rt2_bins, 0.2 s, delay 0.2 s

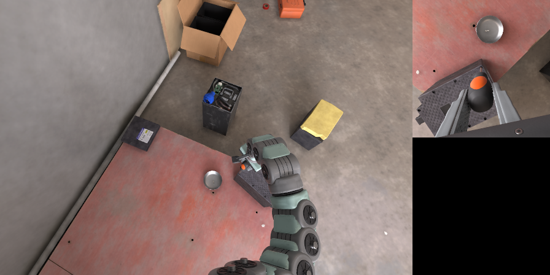R 389 -282 403, 0 0 -100, 99 11 0, 34. Base. Head -26 69. Camera 271 -24 1287, 33 -16 -93, -43 -90 0

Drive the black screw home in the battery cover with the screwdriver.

0 128 128 128 128 128 168 198 128 128 128 128 128
